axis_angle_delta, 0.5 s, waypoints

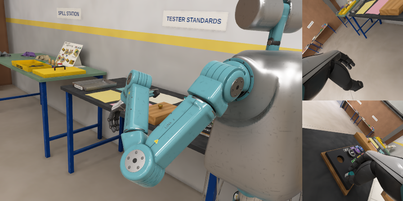R 347 -335 52, 3 2 -100, 87 50 4, 14, tips 15 31 125, 21 59 126, 4 62 125. L 375 339 166, -11 0 -99, -98 -17 11, 54, tips 15 -12 124, 21 -81 125, 4 -81 126. Base. Camera -320 778 548, 74 -60 -30, -61 -79 8

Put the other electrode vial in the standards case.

right position: 0.0 0.0 0.0; gripper: 3.4; thumb: 0.0 -0.9 0.0; index: 0.0 1.2 0.0; middle: 0.0 1.0 0.0
left position: 0.0 0.0 0.0; gripper: 5.4; thumb: 0.0 0.0 0.0; index: 0.0 0.0 0.0; middle: 0.0 0.0 0.0
base: 0.0 0.0 0.0
